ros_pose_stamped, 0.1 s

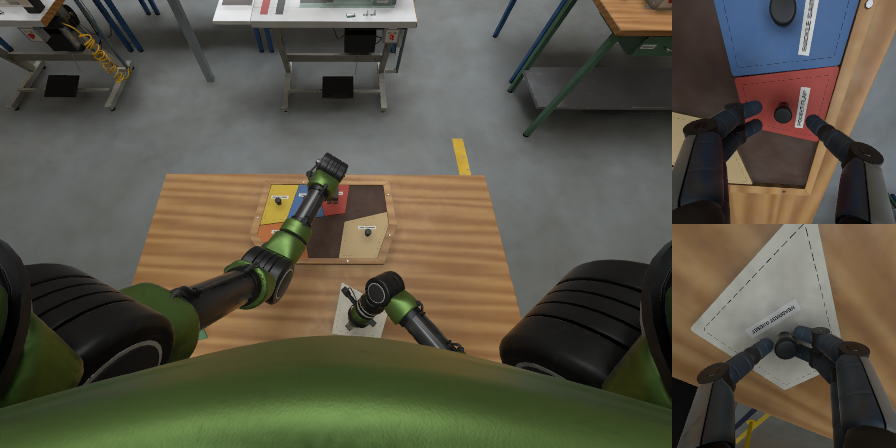R 175 -78 886, 3 -4 -100, 69 -72 5, 21, tips 0 -21 145, 12 19 146, -12 17 147. L 602 12 924, -4 0 -100, 100 -1 -4, 48, tips 0 33 145, 12 -32 147, -12 -32 147. Base. Head 0 66. Camera 93 -2 1781, 41 0 -91, 0 -100 0
right_pose: {position: {x: 0.1753, y: -0.0783, z: 0.8859}, orientation: {x: 0.928, y: 0.372, z: 0.009, w: 0.024}}
right_gripper: {position: 0.0212}
right_thumb: {thumb_x: 0.0000, thumb_y: -0.0207, thumb_z: 0.1451}
right_index: {index_x: 0.0115, index_y: 0.0188, index_z: 0.1463}
right_middle: {middle_x: -0.0115, middle_y: 0.0165, middle_z: 0.1467}
left_pose: {position: {x: 0.6016, y: 0.0118, z: 0.9235}, orientation: {x: -0.710, y: -0.704, z: 0.013, w: 0.014}}
left_gripper: {position: 0.0476}
left_thumb: {thumb_x: 0.0000, thumb_y: 0.0330, thumb_z: 0.1453}
left_index: {index_x: 0.0115, index_y: -0.0319, index_z: 0.1468}
left_middle: {middle_x: -0.0115, middle_y: -0.0316, middle_z: 0.1468}
base: {forward: 0.0000, left: 0.0000, turn_left: 0.000}
head: {pan: 0.001, tilt: 1.151}

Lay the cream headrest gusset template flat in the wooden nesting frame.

right_pose: {position: {x: 0.1751, y: -0.0781, z: 0.8860}, orientation: {x: 0.928, y: 0.372, z: 0.009, w: 0.025}}
right_gripper: {position: 0.0138}
right_thumb: {thumb_x: 0.0000, thumb_y: -0.0167, thumb_z: 0.1451}
right_index: {index_x: 0.0115, index_y: 0.0148, index_z: 0.1463}
right_middle: {middle_x: -0.0115, middle_y: 0.0115, middle_z: 0.1467}
left_pose: {position: {x: 0.5668, y: 0.0699, z: 0.9458}, orientation: {x: -0.669, y: -0.743, z: 0.005, w: 0.005}}
left_gripper: {position: 0.0484}
left_thumb: {thumb_x: 0.0000, thumb_y: 0.0329, thumb_z: 0.1451}
left_index: {index_x: 0.0115, index_y: -0.0323, index_z: 0.1469}
left_middle: {middle_x: -0.0115, middle_y: -0.0320, middle_z: 0.1468}
base: {forward: -0.0001, left: 0.0000, turn_left: 0.000}
head: {pan: 0.004, tilt: 1.152}
